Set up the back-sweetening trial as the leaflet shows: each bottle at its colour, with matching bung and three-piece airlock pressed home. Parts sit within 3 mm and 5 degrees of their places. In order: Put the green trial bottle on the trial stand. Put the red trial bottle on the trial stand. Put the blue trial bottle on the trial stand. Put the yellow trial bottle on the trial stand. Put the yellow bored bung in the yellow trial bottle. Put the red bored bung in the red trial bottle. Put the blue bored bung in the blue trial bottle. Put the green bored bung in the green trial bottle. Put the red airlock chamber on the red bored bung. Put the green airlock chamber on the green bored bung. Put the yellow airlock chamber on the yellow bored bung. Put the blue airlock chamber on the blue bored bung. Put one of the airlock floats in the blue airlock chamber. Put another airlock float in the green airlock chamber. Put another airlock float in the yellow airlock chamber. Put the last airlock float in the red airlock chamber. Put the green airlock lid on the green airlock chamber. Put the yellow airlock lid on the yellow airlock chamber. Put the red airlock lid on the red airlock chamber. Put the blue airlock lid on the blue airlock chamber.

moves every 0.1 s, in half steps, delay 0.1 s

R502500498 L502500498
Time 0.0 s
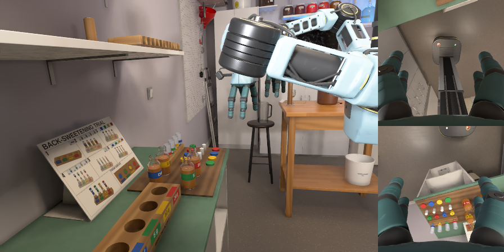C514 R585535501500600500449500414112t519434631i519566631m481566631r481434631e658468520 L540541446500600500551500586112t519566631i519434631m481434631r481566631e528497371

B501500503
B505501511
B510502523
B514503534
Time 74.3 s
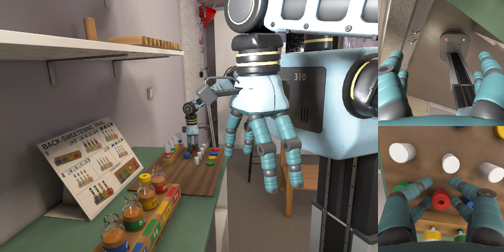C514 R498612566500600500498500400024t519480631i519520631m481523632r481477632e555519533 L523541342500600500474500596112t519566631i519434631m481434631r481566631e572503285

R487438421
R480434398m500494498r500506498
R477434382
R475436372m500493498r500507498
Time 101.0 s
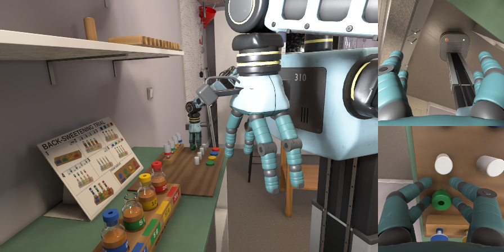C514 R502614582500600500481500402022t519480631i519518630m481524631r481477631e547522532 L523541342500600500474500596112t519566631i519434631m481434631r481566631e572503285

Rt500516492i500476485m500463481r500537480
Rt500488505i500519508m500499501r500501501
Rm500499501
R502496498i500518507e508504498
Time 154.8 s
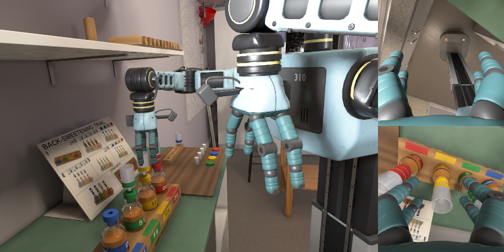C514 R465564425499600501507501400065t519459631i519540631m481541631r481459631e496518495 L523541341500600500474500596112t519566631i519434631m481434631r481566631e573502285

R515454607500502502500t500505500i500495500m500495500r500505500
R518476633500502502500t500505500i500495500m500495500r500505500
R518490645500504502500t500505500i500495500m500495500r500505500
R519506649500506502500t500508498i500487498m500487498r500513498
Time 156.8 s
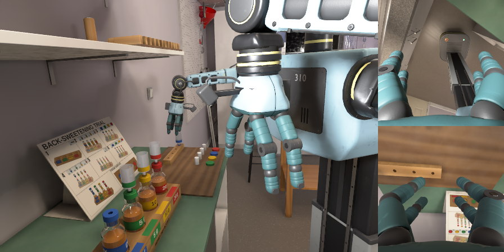C514 R478577535481598502484499401047t519469631i519531631m481532631r481468631e564517533 L524541342500600500474500596112t519566631i519434631m481434631r481566631e572503285

R518534643503504504500
R516534644
R518534643e462514503 Le498500500
R516530637e449514502
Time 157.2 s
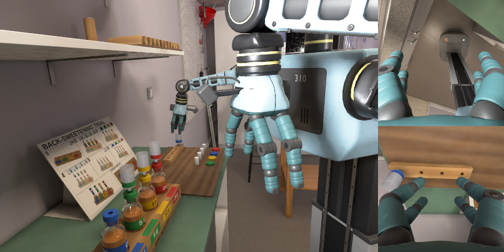C514 R480583558480598502482499402047t519469631i519531631m481532631r481468631e563518533 L523541342500600500474500596112t519566631i519434631m481434631r481566631e572503286

R514528626e440516497
R512524606
R510518584
R506510552
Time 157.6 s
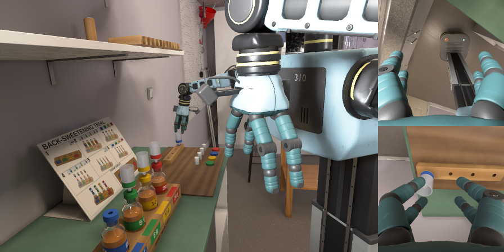C514 R483588580480598502481498402047t519469631i519531631m481532631r481468631e554520533 L523540342500600500474500596112t519566631i519434631m481434631r481566631e572503285

R503502526
hold
hold
hold
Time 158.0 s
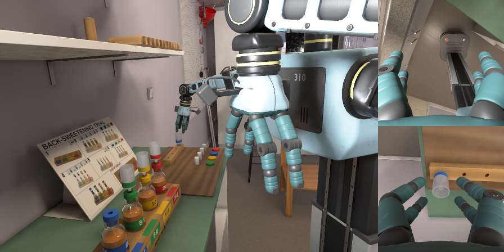C514 R483590587480598503481499402047t519469631i519531631m481532631r481468631e549521532 L523541342500600500474500596112t519566631i519434631m481434631r481566631e572503285

hold
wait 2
R501496496
hold
hold
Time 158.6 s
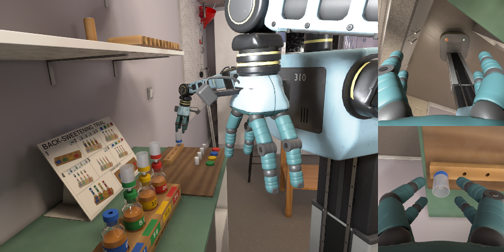C514 R483590587480598504481500402047t519469631i519531631m481532631r481468631e549521532 L523541342500600500474500596112t519566631i519434631m481434631r481566631e572503285

hold
hold
R502520498
R500542498
R500558498
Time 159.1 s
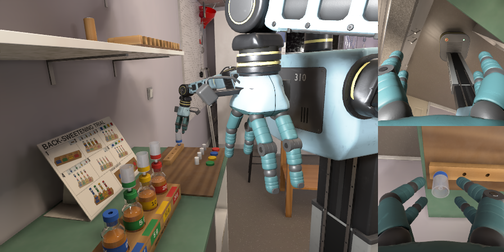C514 R483591586480598504481500402047t519469631i519531631m481532631r481468631e549521532 L524541342500600500474500596112t519566631i519434631m481434631r481566631e572503285

R502562500
R504550499
R504534499t500506500i500494500m500494500r500506500
R504518499t500503499i500495499m500495499r500504499
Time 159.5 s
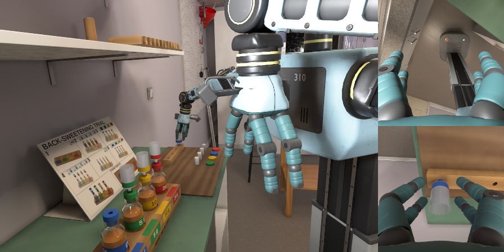C514 R483601586480598504481500402046t519469631i519531631m481531631r481468631e544522532 L523541342500600500474500596112t519566631i519434631m481434631r481566631e572503285

R504508499t500513497i500480495m500480495r500520495
Rt500505500i500495500m500495500r500504500
R502500500i500497501m500502501r500498501
Ri500501501m500498500r500501501
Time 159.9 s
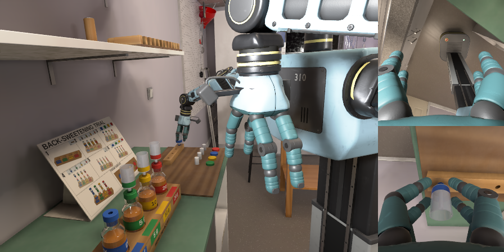C514 R483603586479598504481500402025t519478630i519520630m481524630r481475630e543522531 L524541342500600500474500596112t519566631i519434631m481434631r481566631e572503285

Rt500512496i500482493m500479493r500521493
Rt500523490i500466482m500463482r500537483
Rt500526486i500463476m500458475r500543475
Rt500512494i500481489m500463481r500537481
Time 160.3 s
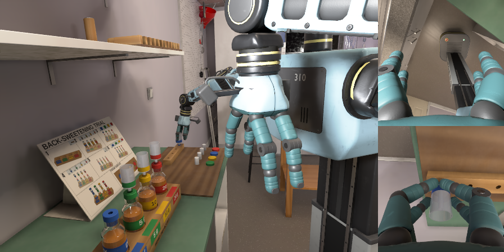C514 R483603587480598504481500402000t519491626i519502623m481522630r481477630e542522531 L523541342500600500474500596112t519566631i519434631m481434631r481566631e572503285

Rt500488506i500519509m500498501r500503501
Rt500487506i500520509m500497501
R504494497r500504501
R502480498m500495500r500506500
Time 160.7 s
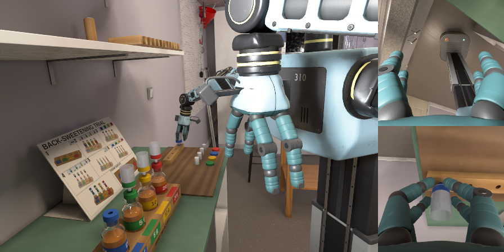C514 R483603587479598504481500402017t519481631i519515630m481524632r481476632e542522531 L524541342500600500474500596112t519566631i519434631m481434631r481566631e572503285

R501460494t499499500m500494499r500507499
R499442472500502500500m500493499r500508499
R495432444t500501500i500499500m500492498r500508498e569492511
R492428414500500502500t500501500i500499500m500491498r500509498
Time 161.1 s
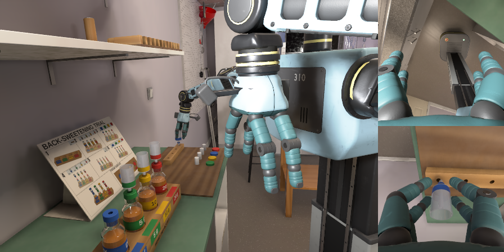C514 R482597584480598503481500402025t518479631i519521631m481524632r481477632e546521532 L523541342500600500474500596112t519566631i519434631m481434631r481566631e572503285

R487428392500496502500
R484432377500494502500m500490497r500510497
R483438369500492500500m500489497
R482442365500492500500r500511497e535492499
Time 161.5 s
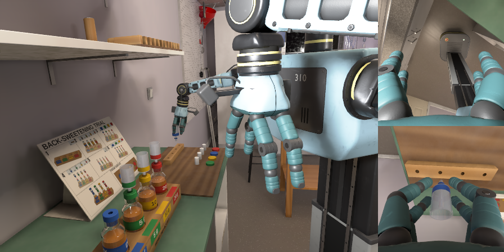C514 R480586567479598504482501402024t518480631i519520631m481524632r481477632e559519533 L524541342500600500474500596112t519566631i519434631m481434631r481566631e572503285

R482444363498490500500m500488496r500511496e522496498
R484446363498490500500r500512496e514500499
R484446363498488498500m500487496
R484446363498486498500m500487496r500513496
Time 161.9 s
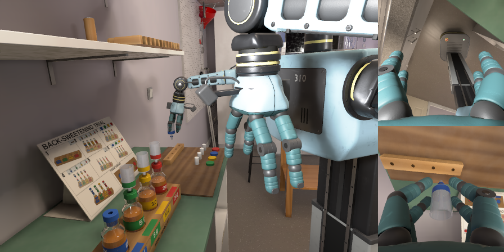C514 R476577546479598504487501401024t518480631i519520631m481523632r481477632e564518533 L523541342500600500474500596112t519566631i519434631m481434631r481566631e572503286

R483446361496484499500m500486496
R483446361496482501500m500485495r500514495
R486446362498480500500r500515495
R488446362498478498500m500484495e451504501
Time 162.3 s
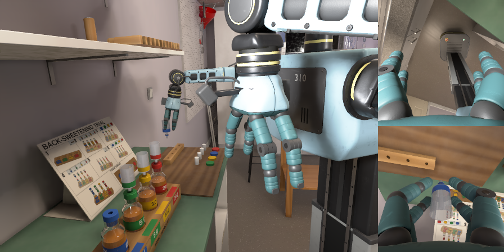C514 R473568524479598502496501400024t518480631i519520631m481523632r481477632e562517533 L523541342500600500474500596112t519566631i519434631m481434631r481566631e572503285

R488448362498476498500r500516495e438504498
R485448360498472498500m500484495e430506497
R485450360498470500500m500483494r500517494
R485452360498470500500
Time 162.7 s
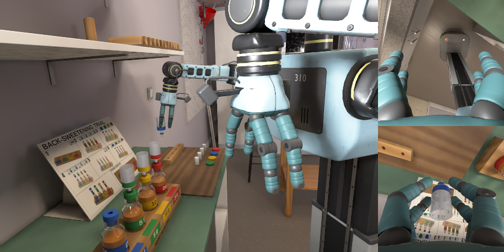C514 R470560502479598499509501400024t518480631i519520631m481523632r481477632e553517533 L524541342500600500474500596112t519566631i519434631m481434631r481566631e572503285

R485454360498468500500m500482494r500518494
R487456360498468498500
R487460360498466500500m500481493r500519494
R487464358498466500500
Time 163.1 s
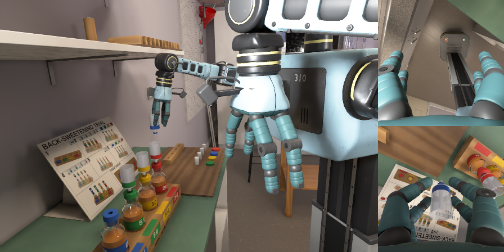C514 R467553479480598495527500404024t518480631i519520631m481523632r481477631e538517530 L524541342500600500474500596112t519566631i519434631m481434631r481566631e572503285

R487468358498466500500m500480493r500520493
R487472358498466500500e393486433
R487474358498468500500m500479493r500521493
R484478356500468500500m500479492
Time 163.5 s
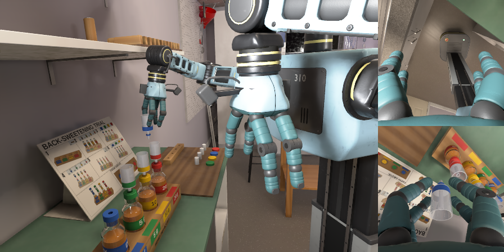C514 R465548456481598491544500410024t518480631i519520631m481523632r481477632e520516522 L523541342500600500474500596112t519566631i519434631m481434631r481566631e572503285

R484482356498468500500m500478492
R482486357498470500500r500522492
R482490357498472502500
R481494357498472502500m500477492r500523492
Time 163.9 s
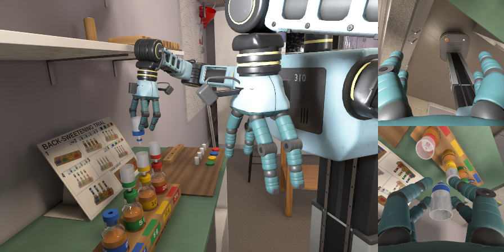C514 R461545432484598488559500420024t518480631i519520631m481523632r481477632e504513507 L523541342500600500474500596112t519566631i519434631m481434631r481566631e572503285

R479498357498474502500m500477491
R475506358498476502500m500476491r500524491e453486381
R471518361498478502500e462490379
R471538369498482502500m500475491r500525491e471502381
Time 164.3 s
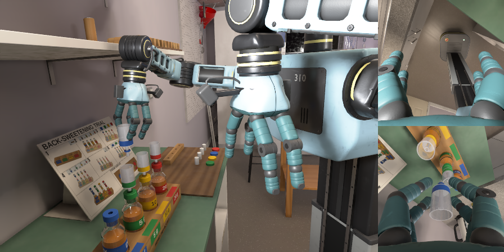C514 R457545409486598486570500429024t518480631i519520631m481523632r481477632e494511488 L524541341500600500474500596112t519566631i519434631m481434631r481566631e572503285

R473558379498488502500m500475490
R480574396r500526490
R486584415m500474490
R492580436
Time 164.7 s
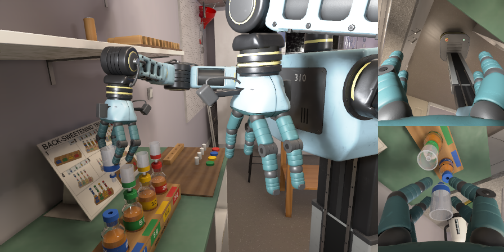C514 R453554389487598485575500434024t518480631i519520631m481523632r481477632e489513469 L524541341500600500474500596112t519566631i519434631m481434631r481566631e572503285

R495570454m500473489r500527490
R499546476r500527489
R500524490r500528489
Rm500472489
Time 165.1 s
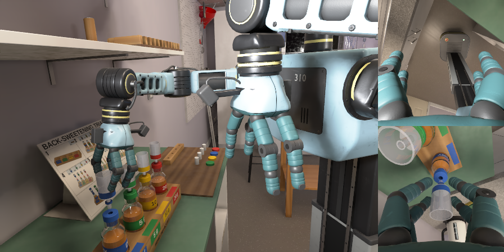C514 R452564381487598485575500434024t518480631i519520631m481523632r481477632e489517460 L524541341500600500474500596112t519566631i519434631m481434631r481566631e572503285

Rm500472488
Rm500471488r500529488
R501500504
hold
Rm500470487r500530488
R501500506r500530487
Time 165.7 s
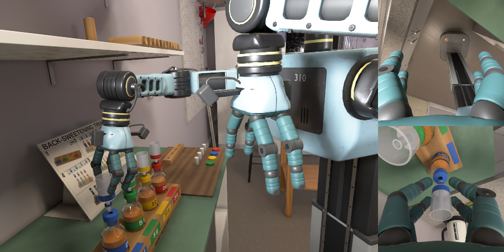C514 R452565381486598485575500434024t518480631i519520631m481523632r481478632e489518460 L524541341500600500474500596112t519566631i519434631m481434631r481566631e573503285

R502500508m500469487r500531487
hold
Rm500469486
Rm500468486r500532486
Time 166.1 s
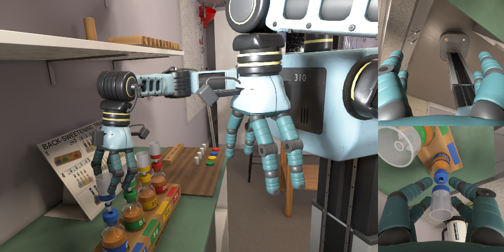C514 R452565381486598484575500434024t518480631i519520631m481523632r481478632e489518461 L524541341500600500474500596112t519566631i519434631m481434631r481566631e573503285

hold
Rm500467485
R503500504
R502502502r500533485
R500506502498500500500
R500508502m500466484
R500510502r500534484
R503512504m500465484
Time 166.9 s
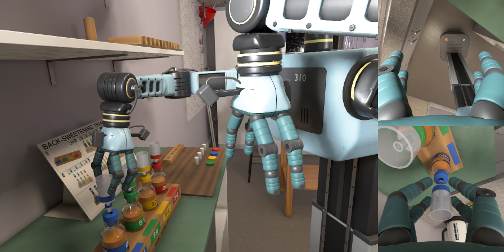C514 R452566381486598484575500434024t518480631i519520631m481522632r481478632e489518461 L524541341500600500474500596112t519566631i519434631m481434631r481566631e573503285

R503512504m500465483
R503514504r500535484
R500498502m500464483r500535483
R500498502
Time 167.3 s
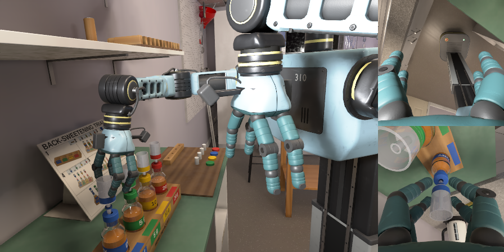C514 R452567381486598483575500434024t518480631i519520631m481522631r481478632e489519461 L524541341500600500474500596112t519566631i519434631m481434631r481566631e572503285

Rm500464482r500536483
Rr500536482
Rm500463482
Rr500537482
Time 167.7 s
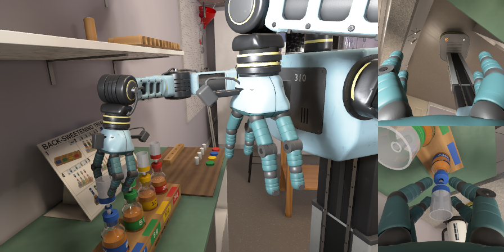C514 R452567381486598484575500434024t518480631i519520631m481522631r481478632e489519461 L523541341500600500474500596112t519566631i519434631m481434631r481566631e572503285

Rm500463481
Rm500462481r500537481
hold
R502496502r500538481
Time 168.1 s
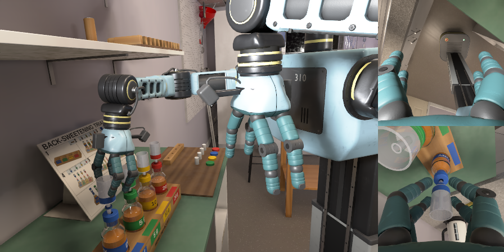C514 R452567381486598484575500434024t518480631i519520631m481522631r481478632e489519461 L524541341500600500474500596112t519566631i519434631m481434631r481566631e572503285

R502492502m500462480r500538480
R502488502
R502486502502500498500
R502488502
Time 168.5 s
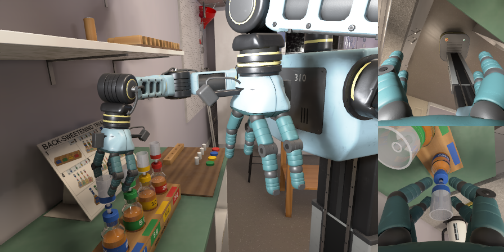C514 R452566381486598484575500434024t518480631i519520631m481522631r481478632e489519461 L524541341500600500474500596112t519566631i519434631m481434631r481566631e572503285

hold
hold
hold
hold
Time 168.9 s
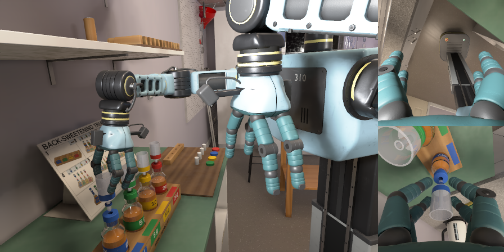C514 R452565381487598485575499434024t518480631i519520631m481522631r481478632e489518460 L524541341500600500474500596112t519566631i519434631m481434631r481566631e573503285

R501500504
R501504504498500502500
R503508504
R503510504
R503512504
R503512504
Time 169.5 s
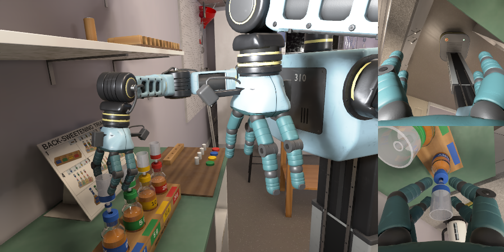C514 R452566381486598484575500434024t518480631i519520631m481522631r481478632e489518461 L524541341500600500474500596112t519566631i519434631m481434631r481566631e573503285

R503512504
R502512502
R502512502
R502514502
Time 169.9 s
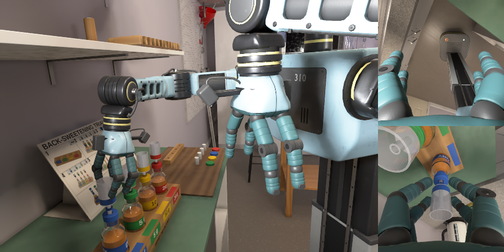C514 R452568381486598484575500434024t518480631i519520631m481522631r481478632e489519461 L524541341500600500474500596112t519566631i519434631m481434631r481566631e573503285

hold
R501506504
hold
hold
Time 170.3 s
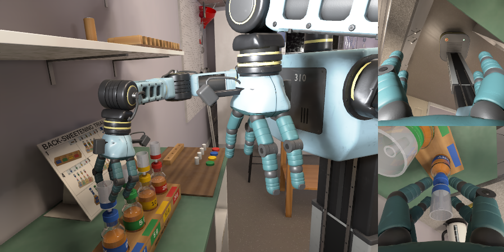C514 R452570381486598484575500434024t518480631i519520631m481522631r481478632e489520461 L524541341500600500474500596112t519566631i519434631m481434631r481566631e573503285

hold
R500506502
R502512502
R502518502
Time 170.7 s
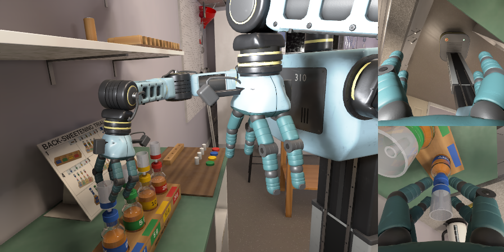C514 R452570381486598484575500434024t518480631i519520631m481522631r481478632e489520461 L524541341500600500474500596112t519566631i519434631m481434631r481566631e572503285

R500522502
R500522502
R500520502t500494500i500507500m500467482r500533482
R500508502t500482500i500519500m500478489r500522489
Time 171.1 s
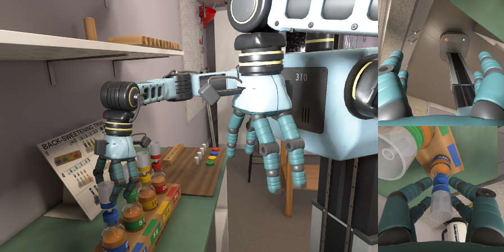C514 R452571381485597483575500434024t518480631i519520631m481522631r481478631e489521461 L524540342500600500474500596112t519566631i519434631m481434631r481566631e572503285

R500498502t500480500i500520500m500484492r500517492
R500496502m500487494r500514494
Rm500490495r500510495
Rm500493497r500507497
